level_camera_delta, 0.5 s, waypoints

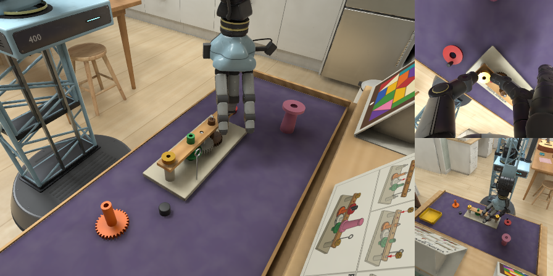R 65 376 577, 0 100 -1, 13 -1 -99, 23, tips 0 -24 175, 30 114 166, 0 23 177, -30 114 165. Camera 1277, 3 65 76, 100 -4 0

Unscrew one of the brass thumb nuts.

R500500500500383500485t500511496i500486509m500484495r500485509
